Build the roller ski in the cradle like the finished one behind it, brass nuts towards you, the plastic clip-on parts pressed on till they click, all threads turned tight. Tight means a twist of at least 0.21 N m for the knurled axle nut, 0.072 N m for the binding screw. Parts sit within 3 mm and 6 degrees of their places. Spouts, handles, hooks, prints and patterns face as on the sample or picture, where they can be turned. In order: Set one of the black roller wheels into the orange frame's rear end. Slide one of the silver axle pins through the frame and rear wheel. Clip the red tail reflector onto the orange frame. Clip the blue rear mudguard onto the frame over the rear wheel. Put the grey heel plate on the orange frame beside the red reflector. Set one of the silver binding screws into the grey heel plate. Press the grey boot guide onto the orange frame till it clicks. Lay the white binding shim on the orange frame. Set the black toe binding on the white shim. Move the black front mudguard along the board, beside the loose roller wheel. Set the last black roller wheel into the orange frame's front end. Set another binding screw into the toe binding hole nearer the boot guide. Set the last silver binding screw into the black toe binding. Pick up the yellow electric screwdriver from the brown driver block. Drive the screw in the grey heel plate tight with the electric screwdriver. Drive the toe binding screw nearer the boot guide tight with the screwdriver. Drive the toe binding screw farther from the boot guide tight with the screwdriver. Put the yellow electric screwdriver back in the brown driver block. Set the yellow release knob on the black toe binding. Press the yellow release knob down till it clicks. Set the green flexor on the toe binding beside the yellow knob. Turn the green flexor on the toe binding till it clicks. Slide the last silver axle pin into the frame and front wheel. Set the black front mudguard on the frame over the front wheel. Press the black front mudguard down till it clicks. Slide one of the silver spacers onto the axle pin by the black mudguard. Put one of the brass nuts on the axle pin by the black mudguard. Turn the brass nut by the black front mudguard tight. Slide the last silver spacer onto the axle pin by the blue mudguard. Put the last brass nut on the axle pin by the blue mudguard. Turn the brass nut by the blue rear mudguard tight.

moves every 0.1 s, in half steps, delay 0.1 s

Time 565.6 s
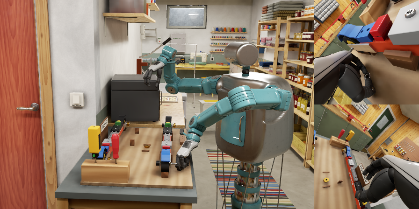C512 R495569708487599488425483436045t515515625i523580627m506570622e529580776 L532650601499600499554501584006t518468606i519439607m506457566e587563577

Rt501480497i494517496m501485466
hold
Rm500498493
Rm500500495
Rm500501496
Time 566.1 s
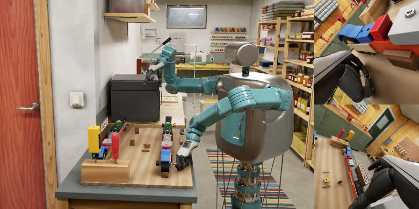C512 R495569708487599488425483436071t515488623i516606624m506543578e529580776 L532650601499600499554501584007t518468606i519439607m506456565e587563577

hold
hold
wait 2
R499508483504500499500t500501500i500496501
R500516462508500501500t500507502i500487502e483492475
R501528433515498501500t500512502i500482502e473484455
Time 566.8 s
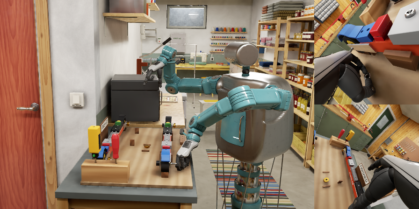C512 R495570707488599489425484436072t516488623i516605624m506544574e528580775 L532650601499600499554501584006t518468606i519439607m506456565e586563577

R502538410521498499500t500516501i500485501e463476433
R503544396523498499500t500512500i500488500e462470418
R504546392525500500500t500509500i500489500e464468410
R504548392525498500500t499510500i499489500e470464404
R504548392523498499500t500512500i500489500e477468396
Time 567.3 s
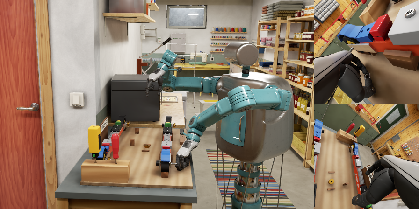C512 R496579685488599508426496433043t516505625i516583626m506544574e519574757 L532650601499600499554501584006t518468606i519439607m506456565e586563577

R504548392523498499500i500495500e486468396
R504550392523498501500t500509500i500496500e494476391
R502548391523498501500t500501499i500495499
R503548394519496500500t500511498i501484497m500500498
R505544403507488498500t500502500i500499500m500500499
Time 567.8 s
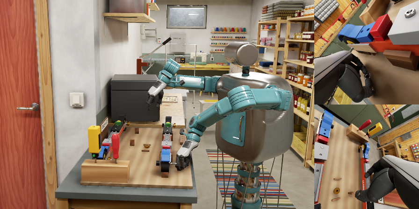C512 R497591658488595530426512433025t515518625i515573625m506544574e516566728 L532650601499600499554501584006t518468606i519439607m506456565e586563577

R503542413494480498500t500506499i500496499
R501540420484474497500t500499501i499508501m500500501
R502538425477472494500
R501536427474470496500
R503536427474470496500
